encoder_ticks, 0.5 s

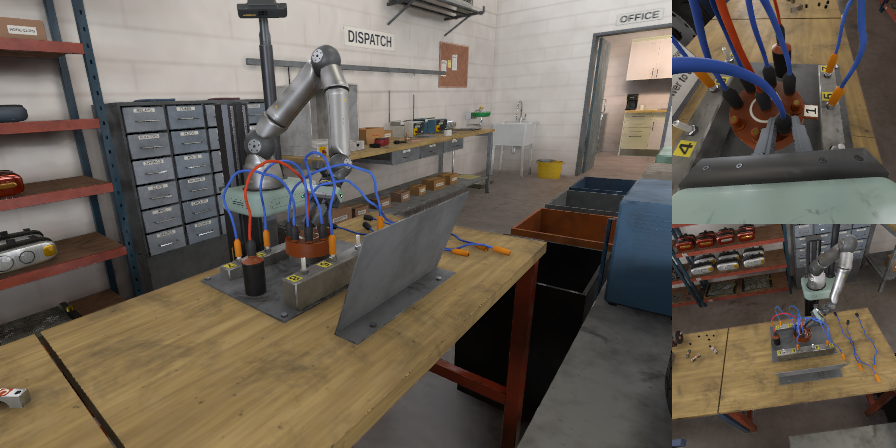R joints -30 40 -28 131 -76 36 159, 444 -145 125, 14 -78 -61, -98 -19 1, 21. Torso joints 590. Base. Camera 1258 -887 444, -66 69 -29, 73 68 -5
1710,2506,1725,3535,1180,2452,3853,21,590,0,0,2048

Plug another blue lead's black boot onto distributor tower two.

1713,2506,1726,3533,1180,2450,3850,36,590,0,0,2048
